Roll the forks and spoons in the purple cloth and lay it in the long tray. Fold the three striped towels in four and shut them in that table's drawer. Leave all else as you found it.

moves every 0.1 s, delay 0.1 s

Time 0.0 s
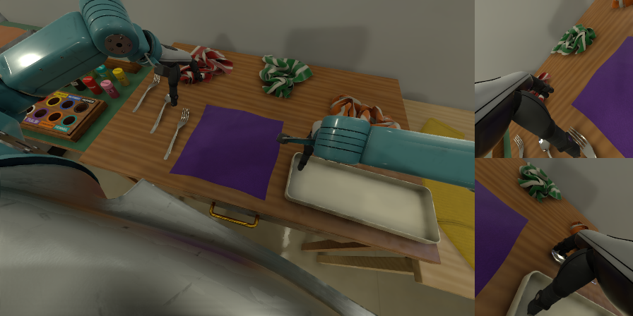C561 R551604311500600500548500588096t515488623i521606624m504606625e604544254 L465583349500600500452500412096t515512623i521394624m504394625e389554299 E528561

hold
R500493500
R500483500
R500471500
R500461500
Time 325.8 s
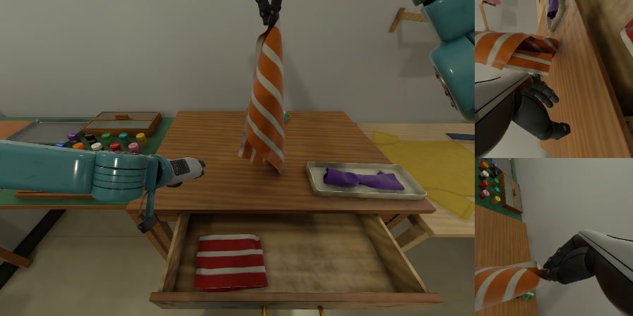C542 R518505360521592534437486576000t516539626i522551626m506550625e566509291 L465590326468582547417500444044t515483625i521424626m504423626e391531278 E500542

hold
hold
hold
hold
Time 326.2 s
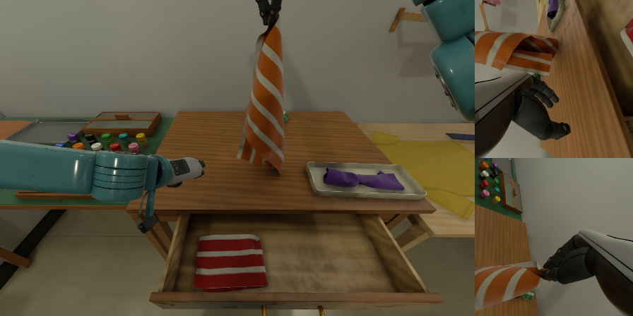C542 R518505360521592534437486576000t516539626i522551626m506550625e566509291 L465590326468582547417500444044t515483625i521424626m504423626e391531278 E500542

hold
hold
hold
hold
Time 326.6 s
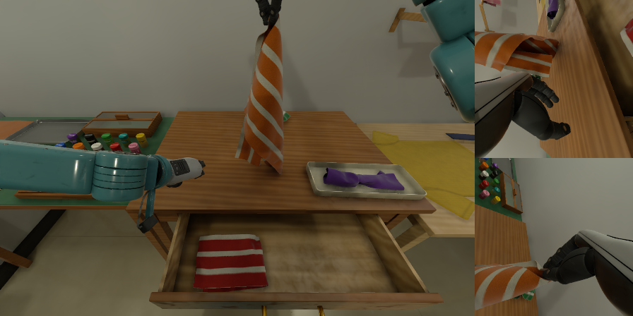C542 R518505360521592534437486576000t516539626i522551626m506550625e566509291 L465590326468582547417500444044t515483625i521424626m504423626e391531278 E500542

hold
hold
hold
hold
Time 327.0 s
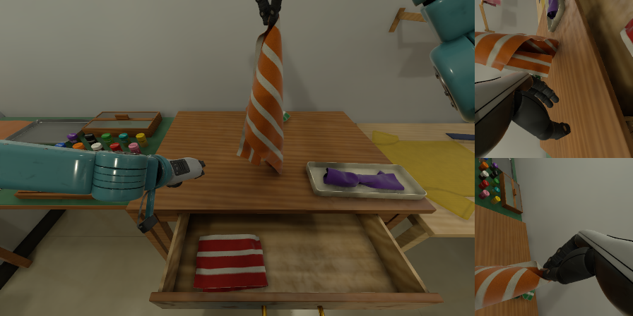C542 R518505360521592534437486576000t516539626i522551626m506550625e566509291 L465590326468582547417500444044t515483625i521424626m504423626e391531278 E500542

hold
hold
hold
hold
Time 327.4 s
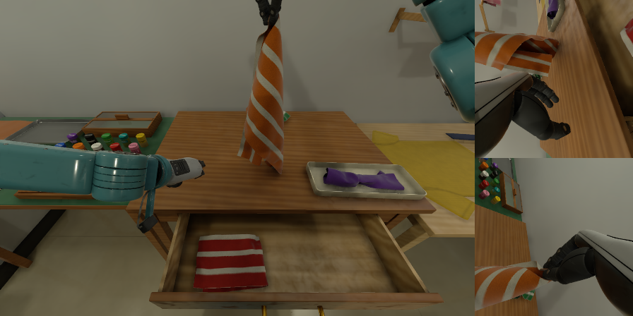C542 R518505360521592534437486576000t516539626i522551626m506550625e566509291 L465590326468582547417500444044t515483625i521424626m504423626e391531278 E500542

hold
hold
hold
hold
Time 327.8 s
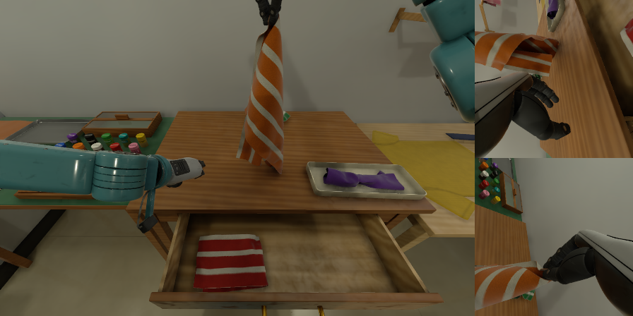C542 R518505360521592534437486576000t516539626i522551626m506550625e566509291 L465590326468582547417500444044t515483625i521424626m504423626e391531278 E500542

hold
L500499503498499497500t500496500i500504500m500504500
L500498506496497494500t501493499i500504499m500502499
L499496511494495490500t500497500i500503500m500502500
L500496513492494487500t500495499i500504499m500502499
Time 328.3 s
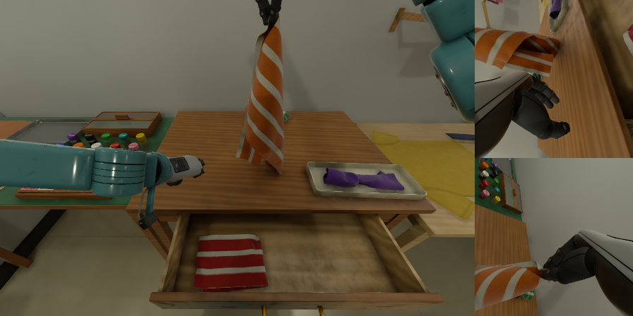C542 R518505360521592534437486576000t516539626i522551626m506550625e566509291 L465590327471585544418502442039t515480624i521427626m504426625e390531278 E500542

L501496514491493485500t500491498i500507499m500504499
L502496515491493485500t500501500i500499500m500501500
L502496515492494485500i500497501
L502497515492494485500
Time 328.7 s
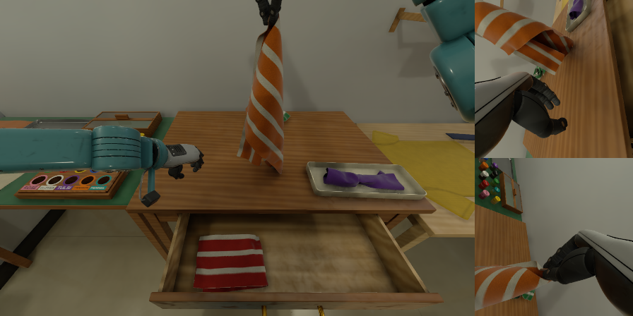C542 R518505360521592534437486576000t516539626i522551626m506550625e566509291 L466589332485594531426510434028t515473623i521432625m504429625e388532276 E500542

L503498514491493485500i500499500
L504499514491493485500
L505499515492493485500e503502503
L505499515492494485500
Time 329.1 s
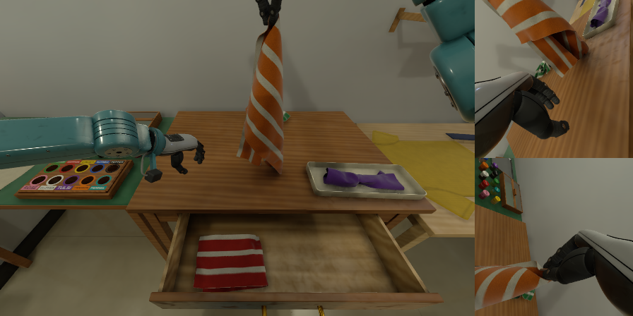C542 R518505360521592534437486576000t516539626i522551626m506550625e566509291 L468588338504598518435516425036t515478624i521428625m504428625e388534276 E500542

L505499514492494485500
L505500514491493485500
L506500514491493485500
L506501514491493486500
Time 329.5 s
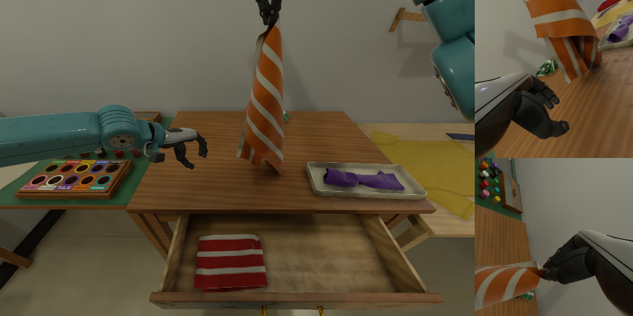C542 R518504360521592534437486576000t516539626i522551626m506550625e566509291 L471588343524597507447519417036t515478624i521428625m504428625e389535277 E500542

L506501515492494486500
L507502516492494485500
L508503517492493485500
L509503518491493485500
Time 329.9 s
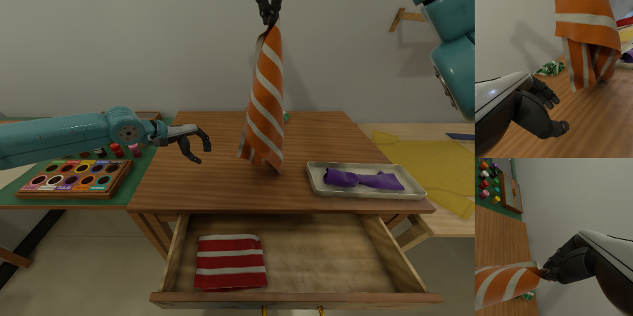C542 R518504360521592534437486576000t516539626i522551626m506550625e566509291 L475588349544590497459518411036t515478624i521428625m504428625e391540280 E500542

L510504518491493485500
L512505517492493485500
L514506516492493485500
L515507515491493486500
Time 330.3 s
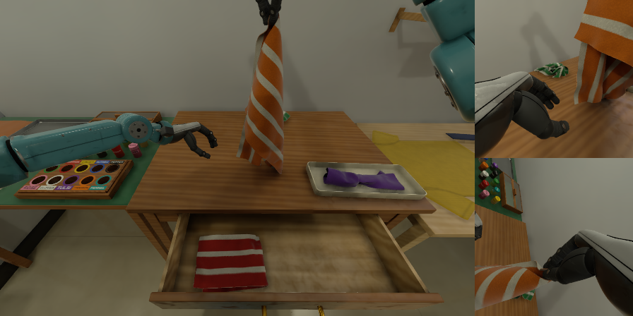C542 R518504360521592534437486576000t516539626i522551626m506550625e566509291 L480589357563577492472513405036t515478624i521428625m504428625e396547283 E500542

L516507513491493486500
L517507511492493485500
L519508507492494486500e514517504
L521510504493494487500e514514504
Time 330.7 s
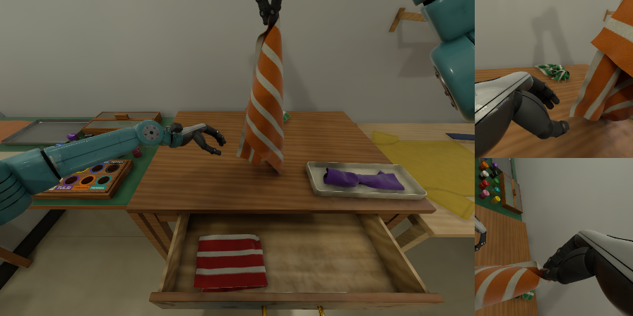C542 R518504360521592534437486576000t516539626i522551626m506550625e566509291 L487591362579561490483505402036t515478624i521428625m504428625e402556286 E500542

L527514500496496492500
L531517498
L527515497
L519512498500500500500
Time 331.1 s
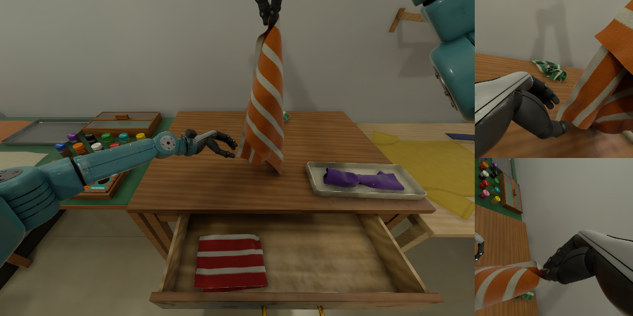C542 R518505360521592534437486576000t516539626i522551626m506550625e566509291 L499596363586550490489500401036t515478624i521428625m504428625e410561288 E500542

L509507498
L503502499
hold
hold
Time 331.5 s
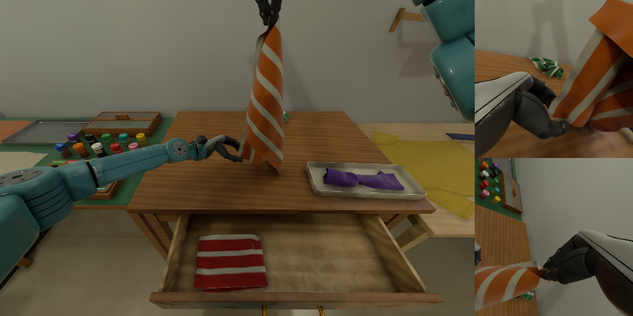C542 R518505360521592534437486576000t516539626i522551626m506550625e566509291 L504600362586550490489500401036t515478624i521428625m504428625e413562289 E500542

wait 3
Lt500499500i500501500m500501500
Lt500495500i500505500m500505500
hold
Lt500496500i500505500m500505500
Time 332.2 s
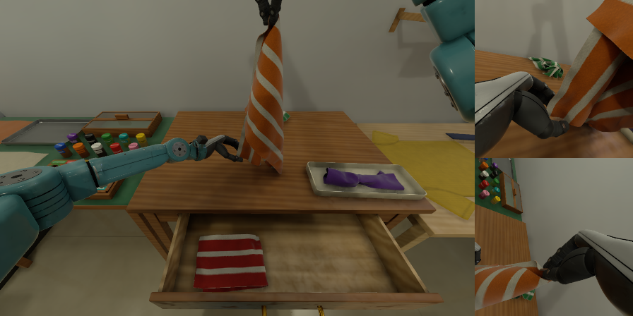C542 R518505360521592534437486576000t516539626i522551626m506550625e566509291 L504599362586550490489500401033t515477624i521429625m504429625e413562289 E500542

Lt500496500i500505500m500505500
Li500505500m500505500
Lt500496500i500505500m500505500
Lt500496500i500505500m500505500
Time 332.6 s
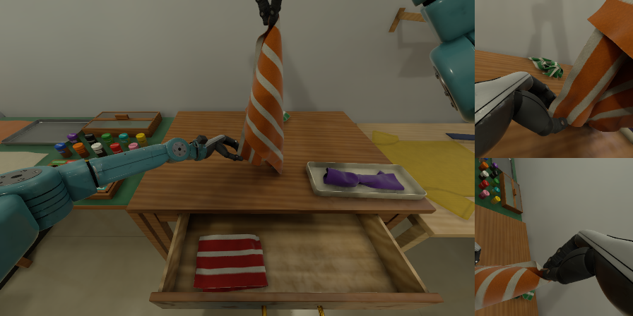C542 R518505360521592534437486576000t516539626i522551626m506550625e566509291 L504599362586550490489500401021t515472624i521436625m504436625e413562289 E500542

Lt500496500i500505500m500505500
Lt500496500i500505500m500505500
Lt500496500i500505500m500505500
Lt500496500i500506500m500505500
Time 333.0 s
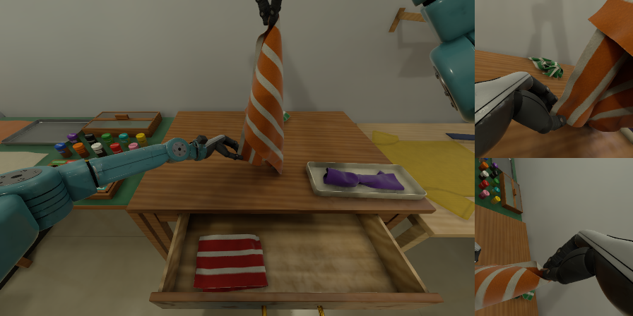C542 R518505360521592534437486576000t516539626i522551626m506550625e566509291 L504599362586550490489500401011t515467624i521442626m504442625e413562289 E500542

Lt500496500i500506500m500505500
Lt500496500i500506499m500505500
Lt499496500i500506498m500505500
Lt499495500m500506500
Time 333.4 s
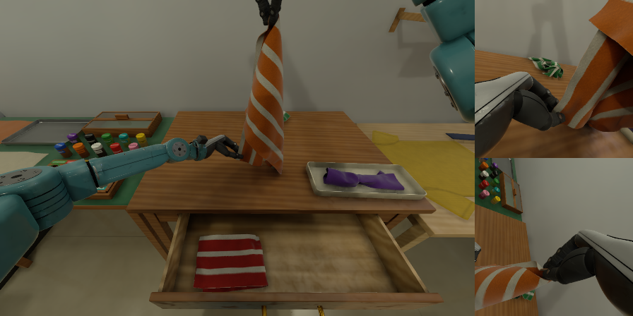C542 R518505360521592534437486576000t516539626i522551626m506550625e566509291 L504599362586550490489500401000t516463624i521448626m504448626e413562289 E500542

Lt500494500
Lt501494498i499503499m500503498
Lt502482493i498511496m501507496
Lt503471487i497518492m501510494
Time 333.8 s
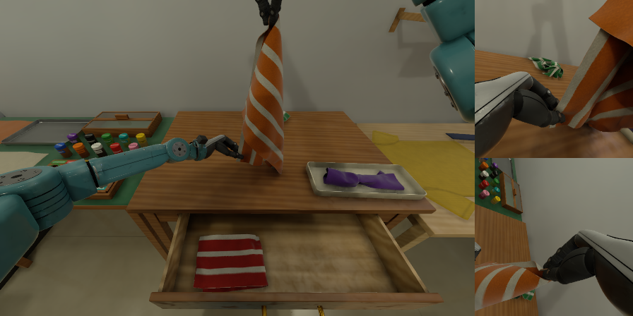C542 R518505360521592534437486576000t516539626i522551626m506550625e566509291 L504599362586550490489500401000t515463626i522449625m504451627e413562289 E500542

Lt504467485i498521490m501512494
Lm501511494
hold
hold
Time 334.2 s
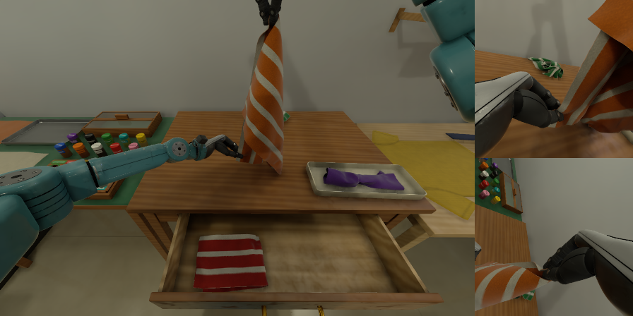C542 R518505360521592534437486576000t516539626i522551626m506550625e566509292 L504599362586550490489500401000t514459624i521451625m504452626e413562289 E500542

Li498520490
hold
hold
hold
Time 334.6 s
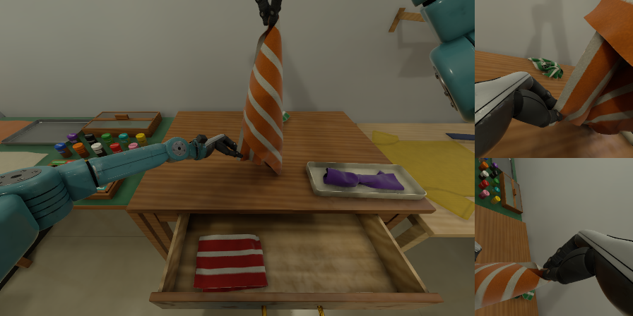C542 R518505360521592534437486576000t516539626i522551626m506550625e566509292 L504599362586550490488500401000t512458624i521452625m504450627e413562289 E500542

hold
hold
hold
hold
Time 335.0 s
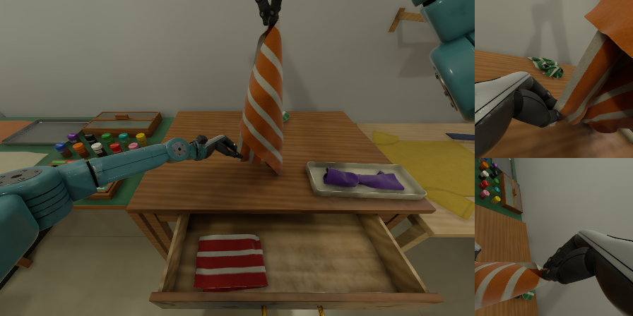C542 R518505360521592534437486576000t516539626i522551626m506550625e566509291 L504599362586550490489500401000t512458624i521451625m504450627e413562289 E500542

hold
hold
Le500503499
Le500510497
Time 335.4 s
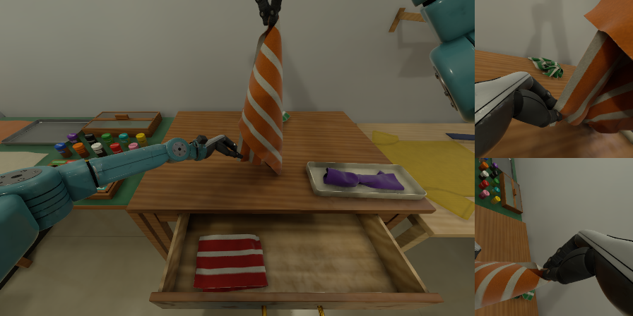C542 R518505360521592534437486576000t516539626i522551626m506550625e566509291 L504599362586550490489500401000t512458624i521451625m504450627e413562289 E500542

Le501516495
Le503519493
Le504521492
Le506522492
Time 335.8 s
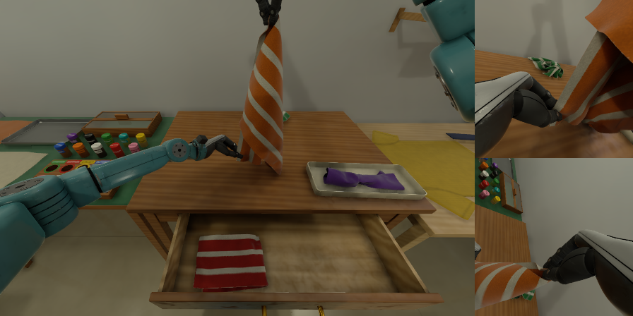C542 R518505360521592534437486576000t516539626i522551626m506550625e566509291 L504599362586550490488500401000t512458624i521451625m504450627e414567287 E500542

Le507522492
Le509521492
Le511521491
R501500499500501501500 L498500500e511519491
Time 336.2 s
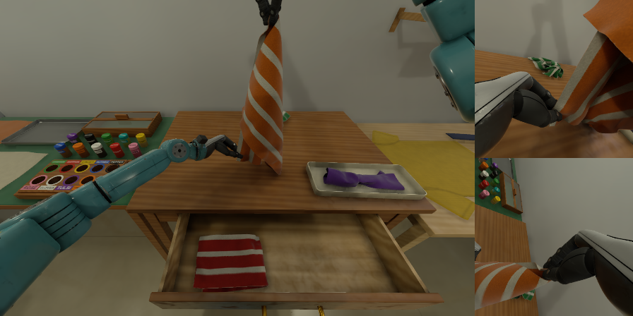C542 R518505360521592534437486576000t516539626i522551626m506550625e566509291 L504599362586550490488500401000t512458624i521451625m504450627e417576284 E500542

R504502498499501503500 L493497498501499503500e503512493
R507503498497502506500 L488493496502499505500
R511504497495503510500 L481488495503499508500
R514506496494504513500e522509500 L477485494504500509500
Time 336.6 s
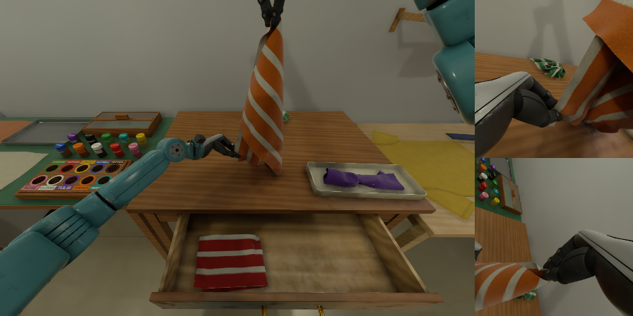C542 R520505359517593532439485578000t516539626i522551626m506550625e569511292 L501598361584553492489501401000t512458624i521451625m504450627e417582281 E500542

R516509495494503514500e525513501 L475484493504500510500
R516510495494503513500 L475484493504499510500
R516510495494504513500 L475482493504499510500
R516511495494504512500 L475483493503500509500
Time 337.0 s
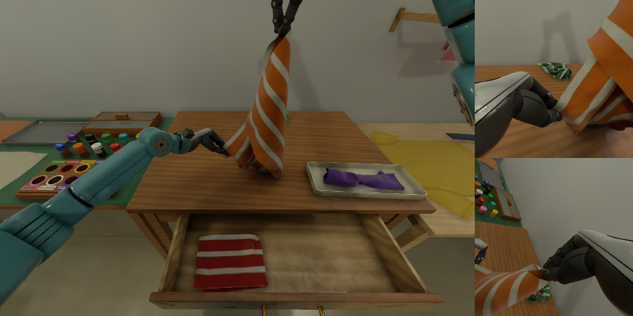C542 R525509357500597523446480582000t516539626i522551626m506550625e578516292 L490592359576565496490506401000t512458624i521452625m504450627e408577279 E500542

R517513495494503512500 L475483493503500509500
R517514495494503512500 L476482493504500509500
R516514495494504513500 L477482493504499509500
R516513496495504512500 L478481493503499509500
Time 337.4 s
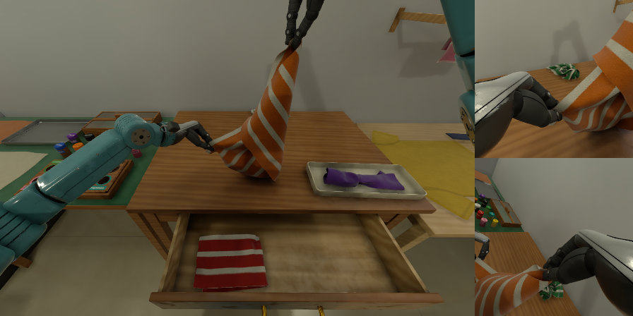C542 R532514354483597516454478586000t516539626i522551626m506550625e587524292 L480585356567575501490510401000t512458624i521452625m504450627e399571277 E500542

R515514496495503512500 L479480494503499510500
R514514496494503512500 L481478494503500509500
R514515496494503512500 L482476494503500509500
R514515496495504511500 L483475494503500509500
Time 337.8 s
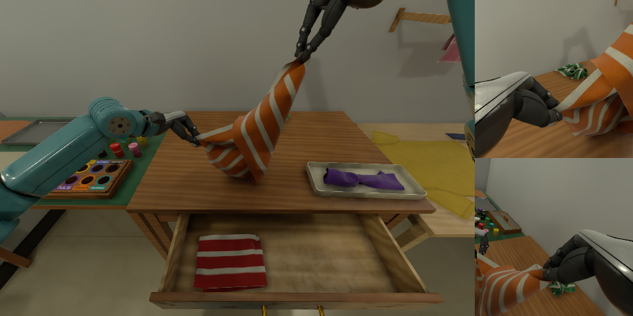C542 R537520352466594510463478590000t515539626i522551626m506550625e595534290 L470577353556583506490514401000t512458624i521452625m504450627e394565276 E500542

R513515496495504511500 L484474495504499509500
R512515496495503512500 L485472495504499509500
R511515496494503512500 L486472495503499509500
R511515497494503511500 L489472495503500509500e497479503
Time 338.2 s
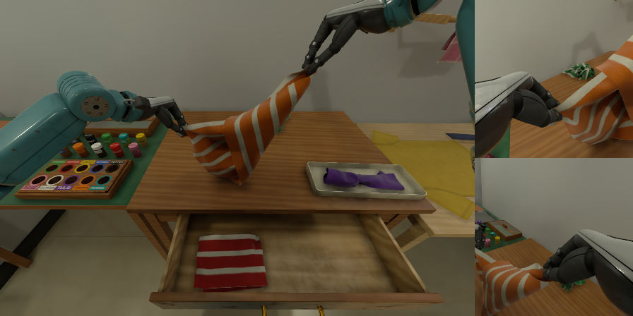C542 R542526350451587505471479593000t515539626i522550626m506550625e602543286 L463566351545589511489518402000t512458624i521452625m504450627e390558276 E500542

R510514497495503511500 L491472495503500508500e498479503
R509514497496503511500 L493471495503499508500
R508514497496503510500 L494471496503499508500
R507513497495503509500 L495470497503500507500
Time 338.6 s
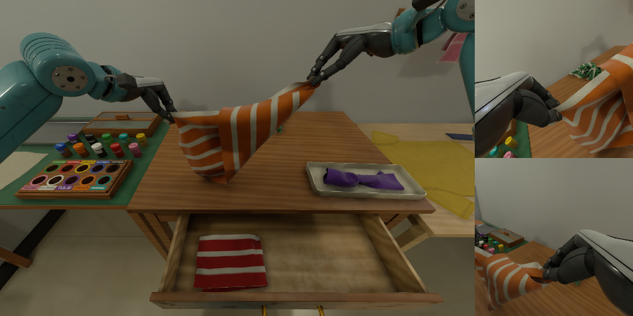C542 R546532349438578502479481596000t515539626i522550626m506551625e607552281 L458554349533593516488521403000t512458624i521452625m504449627e389550277 E500542

R507513497495503509500 L496470497502500507500
R505512497496502509500 L497471496502499507500
R504509497497501507500 L498477497502499505500
R503505499498501504500 L499486499502500503500
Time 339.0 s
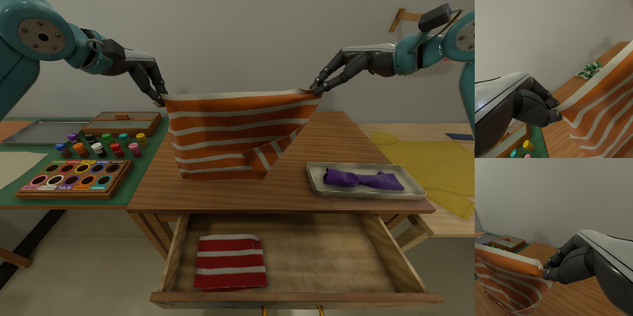C542 R548537347428569500485485598000t515539626i522550626m506551625e610558277 L456542348523595519486523404000t511458624i521452625m504449627e392542280 E500542

L499494500501500502500
R500501500
hold
hold
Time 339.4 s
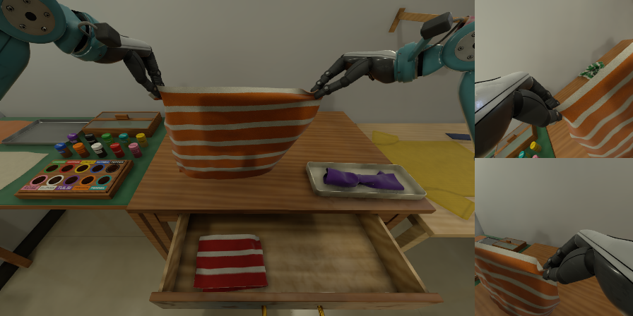C542 R549538347425566499487486598000t515539626i522550626m506551625e611560276 L455538348520596521486524404000t511458624i521452625m504449627e392540281 E500542

hold
hold
hold
hold
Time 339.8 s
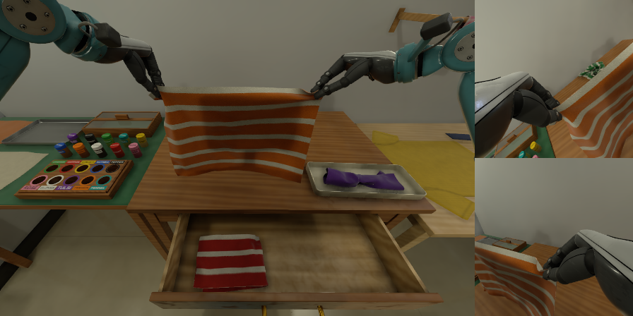C542 R549538347425567499487486598000t515539626i522550626m506551625e611560276 L455538348520596521486524404000t511458624i521452625m504449627e392540281 E500542

hold
hold
hold
hold
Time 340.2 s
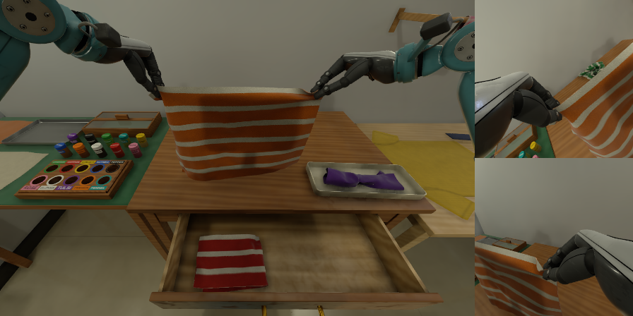C542 R549538347425567499487486598000t515539626i522550626m506551625e611560276 L455538348520596521486524404000t511458624i521452625m504449627e392540281 E500542

hold
hold
hold
hold
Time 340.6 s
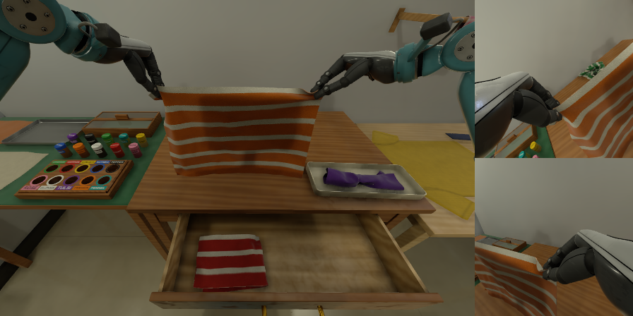C542 R549538347425567499487486598000t515539626i522550626m506551625e611560276 L455538348520596521486524404000t511458624i521452625m504449627e392540281 E500542

hold
hold
hold
hold
